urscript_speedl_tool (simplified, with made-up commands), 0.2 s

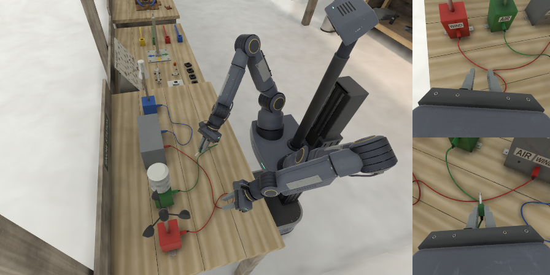R 7 926 717, -38 85 -38, -70 0 71, 14. L 106 882 404, -62 78 3, 4 0 100, 29. Base. Camera 1010, 2 76 65, 100 -3 0

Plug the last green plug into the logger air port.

right: speedl(in_tool([0.056, 0.115, 0.060, -0.39, 0.09, 0.62]), a=5)
right: rq_move(255)
left: speedl(in_tool([0.000, 0.000, 0.000, 0.00, 0.00, 0.00]), a=5)
left: rq_move(188)
set_base([0.000, 0.000, 0.00])
